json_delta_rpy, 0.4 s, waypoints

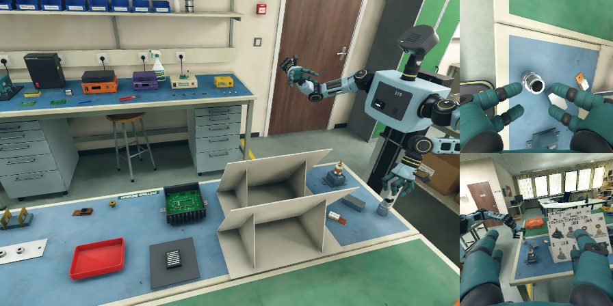R 519 -193 391, 14 99 -7, 98 -15 -13, 112, tips 19 -66 131, 19 66 131, -19 66 131, -19 -66 131. L 424 384 97, 35 15 -92, 94 -2 35, 35, tips 19 26 110, 19 -26 110, -19 -25 110, -19 25 110. Base. Camera 1333 873 781, -32 -78 -55, -93 35 4

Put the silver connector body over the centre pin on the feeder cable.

{"right": {"position": {"x": 0.4, "y": 0.1, "z": -0.2}}, "left": {"position": {"x": 12.9, "y": 0.4, "z": -57.6}, "rotation": {"roll": -9.5, "pitch": 19.9, "yaw": -1.5}, "thumb": {"thumb_x": 0.0, "thumb_y": 0.2, "thumb_z": 0.1}, "index": {"index_x": 0.0, "index_y": -0.5, "index_z": -0.1}, "middle": {"middle_x": 0.0, "middle_y": -0.2, "middle_z": 0.1}, "ring": {"ring_x": 0.0, "ring_y": 0.2, "ring_z": 0.1}}}
